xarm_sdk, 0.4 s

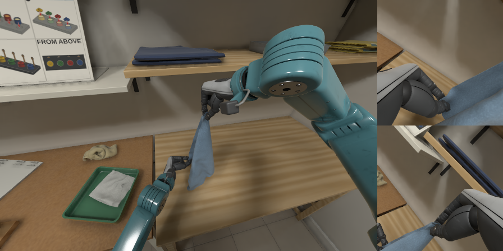R 441 -135 431, 25 7 -97, 93 27 26, 0, tips 15 40 125, 16 53 126, 6 45 63. L 482 -95 173, 29 -93 -24, -93 -33 18, 0, tips 14 -38 125, 17 -50 125, 6 -44 66. Base. Head -12 38. Camera 146 -18 635, 77 -16 -62, -21 -98 0
right.set_servo_cartesian([441.5, -135.5, 431.5, 165.0, 0.0, 106.0])
right.set_gripper_position(0)
right.move_thumb(15.0, 39.8, 125.2)
right.move_index(16.4, 53.4, 126.1)
right.move_middle(6.4, 45.2, 62.6)
left.set_servo_cartesian([482.1, -94.7, 173.5, 143.6, -72.6, -35.2])
left.set_gripper_position(0)
left.move_thumb(14.3, -38.3, 124.8)
left.move_index(16.9, -49.7, 125.1)
left.move_middle(6.5, -43.7, 66.5)
base.move(0.0, 0.0, 0.0)
head.move(-12.0, 38.1)

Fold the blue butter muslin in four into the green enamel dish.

right.set_servo_cartesian([441.4, -135.5, 431.5, 165.0, 0.0, 106.0])
right.move_thumb(18.7, 72.9, 108.9)
right.move_index(22.9, 21.0, 108.6)
right.move_middle(6.5, 45.2, 62.5)
left.set_servo_cartesian([482.1, -94.7, 173.6, 143.6, -72.6, -35.2])
left.set_gripper_position(2)
left.move_thumb(19.4, -69.5, 109.7)
left.move_index(23.4, -19.5, 107.9)
left.move_middle(6.5, -44.8, 62.7)
base.move(0.0, 0.2, 0.0)
head.move(-12.1, 38.1)
